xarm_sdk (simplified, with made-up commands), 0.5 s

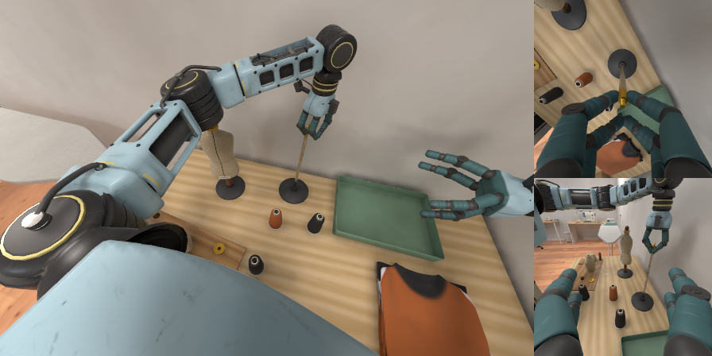R 462 -164 424, -7 97 -22, 100 8 3, 112, tips 19 -66 131, 19 66 131, -19 66 131, -19 -66 131. L 563 121 365, 1 0 -100, 94 -35 1, 6, tips 19 11 130, 19 -11 131, -19 -4 129, -19 7 129. Base. Head 29 54. Camera 119 35 730, 51 28 -81, 48 -88 0
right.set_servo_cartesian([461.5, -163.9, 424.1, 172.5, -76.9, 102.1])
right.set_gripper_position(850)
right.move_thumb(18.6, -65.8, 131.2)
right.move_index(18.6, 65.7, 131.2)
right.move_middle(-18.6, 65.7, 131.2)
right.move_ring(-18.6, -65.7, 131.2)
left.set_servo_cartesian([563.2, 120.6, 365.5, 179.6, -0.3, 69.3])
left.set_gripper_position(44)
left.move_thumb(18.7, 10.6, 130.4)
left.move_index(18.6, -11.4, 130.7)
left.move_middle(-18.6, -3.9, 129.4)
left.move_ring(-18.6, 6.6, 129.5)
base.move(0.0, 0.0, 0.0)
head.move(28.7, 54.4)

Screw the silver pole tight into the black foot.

right.set_servo_cartesian([461.5, -164.0, 424.1, 172.1, -76.9, 102.5])
left.set_servo_cartesian([560.6, 121.2, 365.9, 179.7, -0.3, 61.7])
left.set_gripper_position(0)
left.move_thumb(19.2, 6.6, 128.9)
left.move_index(18.6, -5.4, 127.7)
left.move_middle(-18.6, 0.6, 126.9)
left.move_ring(-18.6, 1.1, 127.0)
base.move(-0.3, 0.1, 0.0)
head.move(28.8, 54.4)
